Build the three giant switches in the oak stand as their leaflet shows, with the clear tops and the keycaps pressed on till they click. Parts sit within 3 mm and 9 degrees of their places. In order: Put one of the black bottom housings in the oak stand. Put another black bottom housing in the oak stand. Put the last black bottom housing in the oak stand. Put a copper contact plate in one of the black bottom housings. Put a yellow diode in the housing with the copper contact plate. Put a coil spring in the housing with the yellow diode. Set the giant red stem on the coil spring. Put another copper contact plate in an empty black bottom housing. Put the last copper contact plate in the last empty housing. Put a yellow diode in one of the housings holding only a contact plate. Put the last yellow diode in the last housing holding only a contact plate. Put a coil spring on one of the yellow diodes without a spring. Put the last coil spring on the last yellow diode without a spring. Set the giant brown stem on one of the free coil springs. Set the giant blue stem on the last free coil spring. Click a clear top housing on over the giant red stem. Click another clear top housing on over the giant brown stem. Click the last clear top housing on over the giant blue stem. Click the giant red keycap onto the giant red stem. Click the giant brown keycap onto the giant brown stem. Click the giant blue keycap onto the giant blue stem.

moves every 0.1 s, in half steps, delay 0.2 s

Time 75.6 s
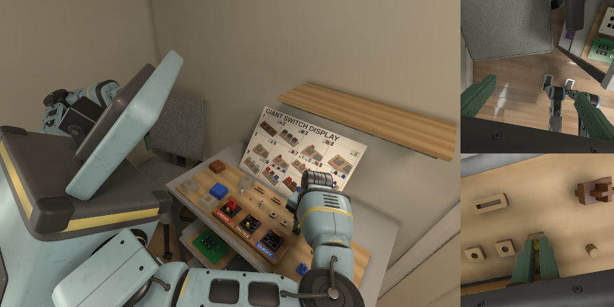C537 R566660358500600500574501432008e545603283 L411637444501600501573500432110e336600455

R468422482e492468479
R435438462
R407470444
R399498438
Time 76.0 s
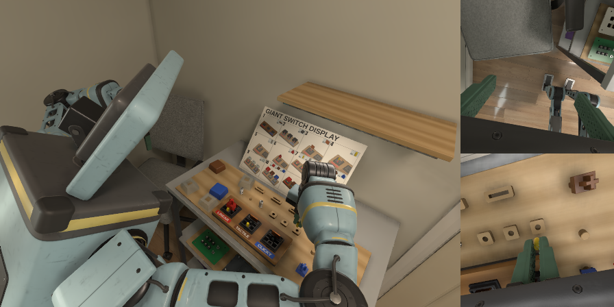C537 R562648356500600501574501432008e544599281 L411637444501600501573500432110e337600455

R406514445
R435524462
R468530482
R490522495
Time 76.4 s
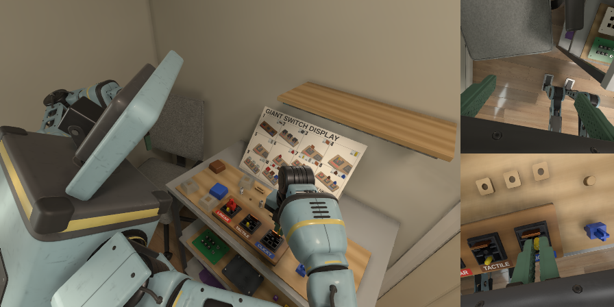C537 R543645344500600501574500432008e541600267 L411637444501600501573500432110e336600455

hold
hold
hold
hold
